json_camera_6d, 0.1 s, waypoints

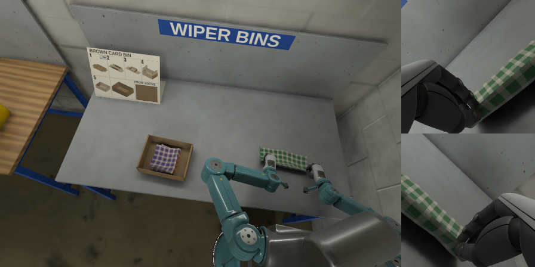R 589 208 1163, 2 18 98, 21 -96 17, 0, tips 16 41 123, 20 55 125, 4 55 124. L 364 160 1174, 2 17 98, -21 96 -17, 0, tips 16 -42 123, 21 -56 125, 5 -57 125. Base. Camera 1978, 5 -44 -90
{"right": {"position": [0.589, 0.208, 1.163], "rotation": [-0.977, -0.207, 0.055, 0.214, -0.962, 0.168], "gripper": 0.000, "thumb": [0.016, 0.041, 0.123], "index": [0.020, 0.055, 0.125], "middle": [0.004, 0.055, 0.124]}, "left": {"position": [0.364, 0.160, 1.174], "rotation": [0.977, 0.208, -0.052, -0.214, 0.963, -0.166], "gripper": 0.000, "thumb": [0.016, -0.042, 0.123], "index": [0.021, -0.056, 0.125], "middle": [0.005, -0.057, 0.125]}, "base": [0.000, 0.000, 0.000]}

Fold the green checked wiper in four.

{"right": {"position": [0.584, 0.236, 1.168], "rotation": [-0.977, -0.206, 0.058, 0.212, -0.966, 0.146], "gripper": 0.000, "thumb": [0.017, 0.059, 0.116], "index": [0.020, 0.043, 0.120], "middle": [0.005, 0.051, 0.123]}, "left": {"position": [0.357, 0.188, 1.180], "rotation": [0.977, 0.209, -0.050, -0.214, 0.966, -0.145], "gripper": 0.000, "thumb": [0.017, -0.059, 0.116], "index": [0.020, -0.045, 0.120], "middle": [0.005, -0.051, 0.122]}, "base": [0.000, 0.000, 0.000]}
